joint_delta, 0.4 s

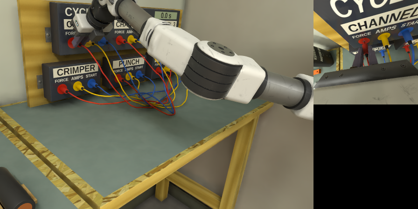R joints -39 100 76 73 96 59 -15, 992 -34 227, 70 -28 -66, -37 -93 0, 15. Torso joints 626. Base. Camera 474 673 378, 29 -88 -38, -93 -35 9

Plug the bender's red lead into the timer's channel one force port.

R538499507445504490518485 B500500500
